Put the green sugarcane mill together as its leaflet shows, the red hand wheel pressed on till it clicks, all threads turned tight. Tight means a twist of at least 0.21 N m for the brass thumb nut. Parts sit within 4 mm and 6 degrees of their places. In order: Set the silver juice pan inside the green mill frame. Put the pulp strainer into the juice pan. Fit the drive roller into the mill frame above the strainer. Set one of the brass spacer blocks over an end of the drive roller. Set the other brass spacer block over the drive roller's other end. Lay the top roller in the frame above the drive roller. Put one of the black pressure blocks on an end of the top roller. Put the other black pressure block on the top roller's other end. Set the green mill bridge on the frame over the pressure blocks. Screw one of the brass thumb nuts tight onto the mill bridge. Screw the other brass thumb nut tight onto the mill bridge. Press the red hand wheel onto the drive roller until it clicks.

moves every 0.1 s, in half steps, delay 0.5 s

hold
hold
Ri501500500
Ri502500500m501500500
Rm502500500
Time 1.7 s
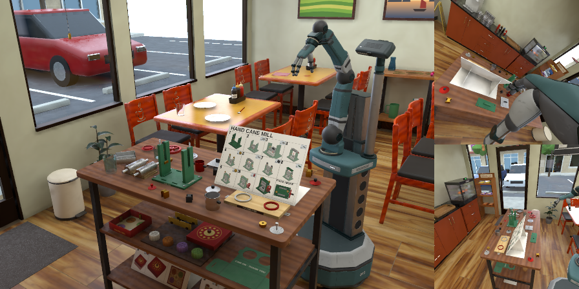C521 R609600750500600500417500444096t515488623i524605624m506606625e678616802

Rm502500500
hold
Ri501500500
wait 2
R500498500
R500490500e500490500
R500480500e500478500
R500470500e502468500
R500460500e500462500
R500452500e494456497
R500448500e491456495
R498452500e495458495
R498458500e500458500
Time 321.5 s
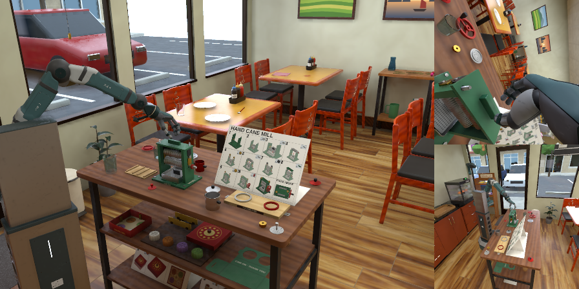C521 R446662699544587478552495585030t515524625i524569626m507570625e342574649

Rt501471497i493525496m501483458
Rm501495474
Rt500492498i498505498m501499490
Rm500500495
Rt500499500m500499496
hold
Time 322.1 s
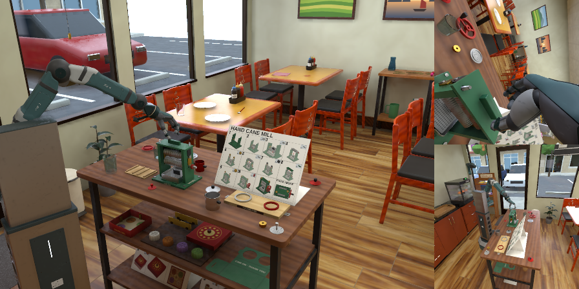C521 R446662699544587478552495585056t515501626i519597627m505546595e342574649

hold
R500498500t500507501i500495501
R500492502t500512502i500487501
R499474504t500513501
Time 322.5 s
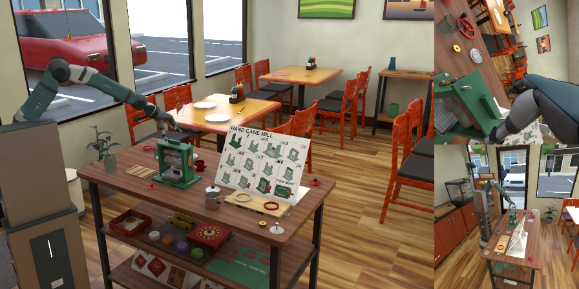C521 R446662699544587478552495585070t515488623i515603625m506544576e342574649

R497460510502500502500t500513500i500493499
R492462529505502507500t500510500i500492499
R488478547509504511500t500512500i500489500
R487496555511506512500t500513500i500488500
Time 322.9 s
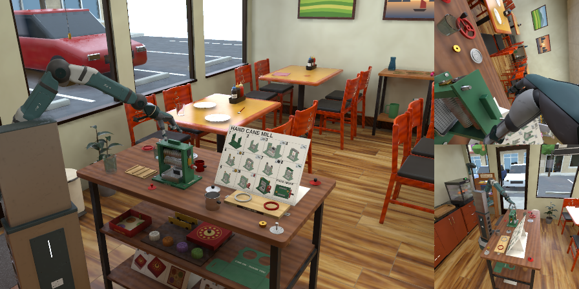C521 R446662699544587478552495585065t515491624i515600626m506543575e342574649

R487508551511506512500t500502500i500499500
R485514548509506511500t500508499i500493499m500500498
R485516550509506511500t500502500i500497500m500501500
R485514550509506511500
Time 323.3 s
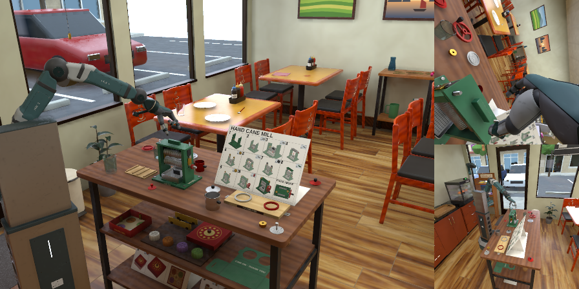C521 R445655703541589480553494584044t515506624i515587625m506543575e340573650

R485514550509506511500t500502500i500497500m500500501
R485514548509506511500t501510498i501489498m500500498
R485516550507506511500t500504500i500496500m500499500
R485516550507506511500t500499500i500503500
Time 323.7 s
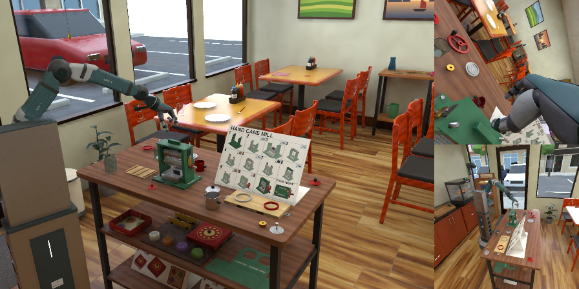C521 R442657714532594485558494581030t515515624i515578625m506543574e342576654

R485516550507506511500t499495501m500500501
R485516552509508511500i499504500
R484520556509508511500
R484530562508508513500
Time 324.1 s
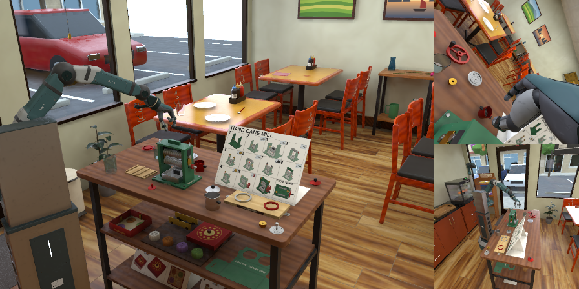C521 R439661724523597489562494578020t516522624i516570624m506544573e344580659

R483544566508510515500
R484564562506510515500
R485582550507508511500
R489594535505506507500
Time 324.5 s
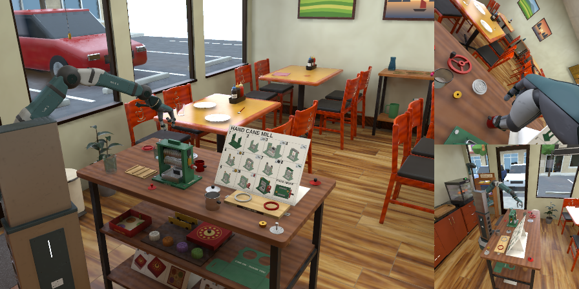C521 R436664735514599493566495575026t515518624i515575625m506543574e346585665

R493596519
R497580510
R497558504500500500500
R498542500
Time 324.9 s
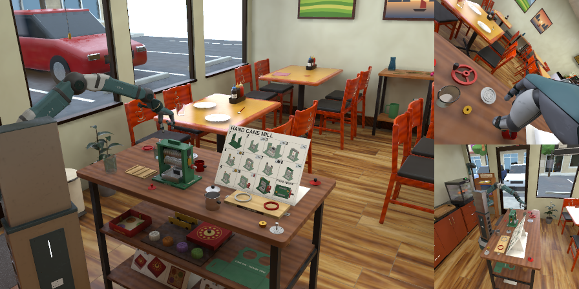C521 R432675748503600497572500570027t515518624i515576625m506543574e349596673

R500536500
R500530500
R500520500
R498512500
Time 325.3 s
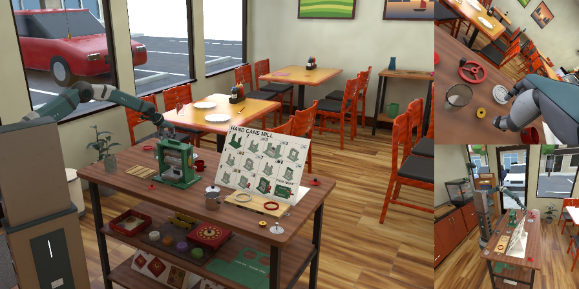C521 R431694752501600499573500568027t515518624i515576625m506543574e353605677

hold
R500502500
hold
hold
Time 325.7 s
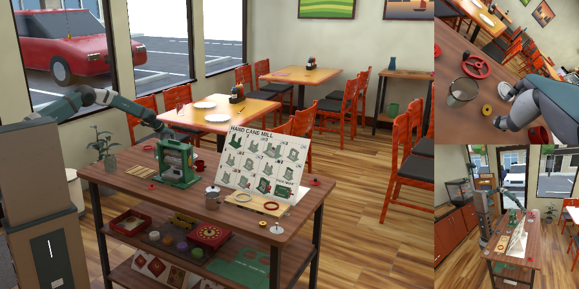C521 R431701752501600499573500568027t515518624i515576625m506543574e354608678

hold
R499514504
R499528508
R500542512502500500500
R500548514
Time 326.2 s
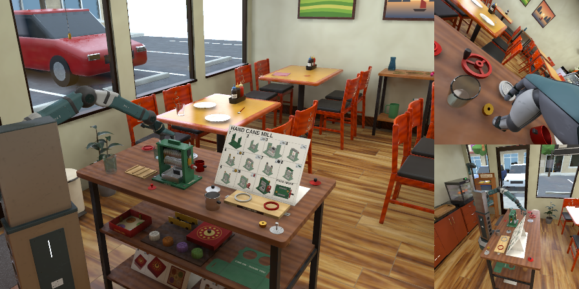C521 R431702752501600499573500568027t515518624i515576625m506543574e354608678

R501548510
R499542506
R500532502
R500522502
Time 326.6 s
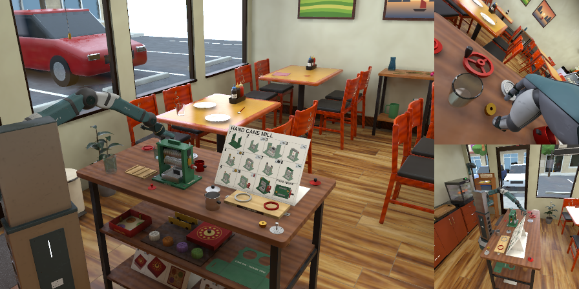C521 R431707754501600499573500568027t515518624i515576625m506543574e355612679

R500512500
hold
hold
R500500500t500507500i500495500
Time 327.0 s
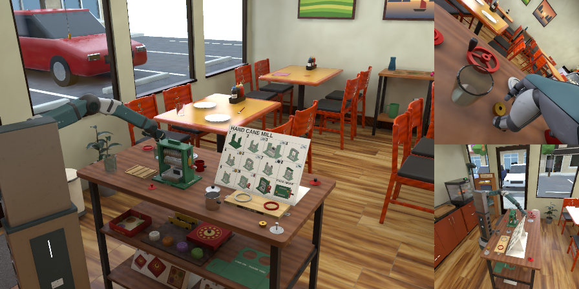C521 R431716755500600500573500568027t515518624i515576625m506543574e356619681

Rt500513500i500489500
Rt500513500i500489500
Rt500507500i500492500
Rt501503499i501497499
Rt501510497i502490497m500500497
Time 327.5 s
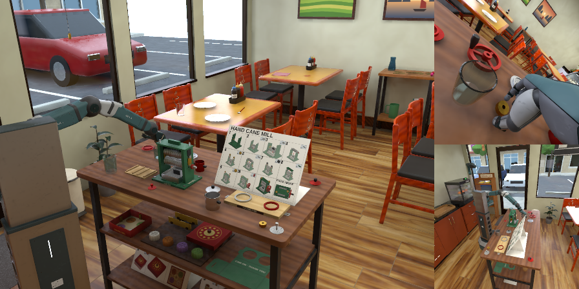C521 R431718755501600500573500568026t515518624i515575625m506543574e356620681

Rt502517494i503484494
Ri502485495m500500497
Rt502518494i502483495m500500497
Rt502518495m500500497
